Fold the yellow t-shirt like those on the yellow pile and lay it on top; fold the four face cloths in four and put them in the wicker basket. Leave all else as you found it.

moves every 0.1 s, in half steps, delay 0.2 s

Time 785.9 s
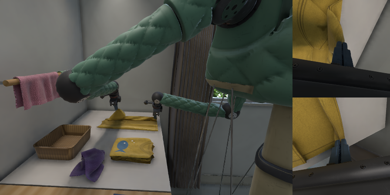C514 R522608530498587548506452587002e648575489 L446591525502588547504453588001e441518377

R501502484513502500500 L501522457518500500500
R503504483513500500500 L500524455518500500500e506506450
R503504483515500499500 L502526459518500500500e507506456
R502504486515500499500 L502530463518500500500
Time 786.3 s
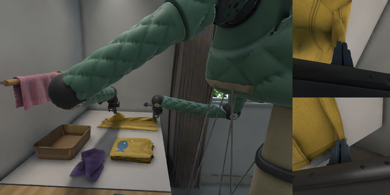C514 R522609527498582557506444582002e649576487 L445596516502582557503443582001e443520364

R501504488513502500500 L502532470515500499500
R501506488512502501500 L500532473511500499500
R502506490511500499500 L503530479509500500500
R503506492511500499500 L503530483509500500500
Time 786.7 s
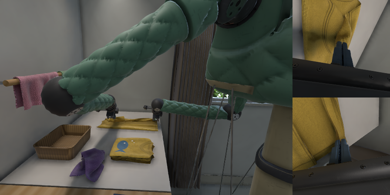C514 R522611524499576565507435576002e649576486 L445604508503575566503434575001e445522352

R503506492509500500500 L503528485507500501500
R503504492507500501500 L503524487506500499500
hold
R502498499503500501500 L503502496
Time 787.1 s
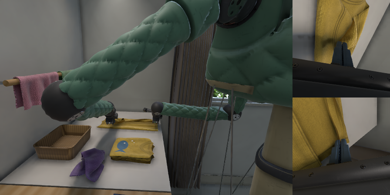C514 R522613522499571570506430571002e649576485 L444610505503571570503430571001e447524349

R503498501
hold
hold
L504496500
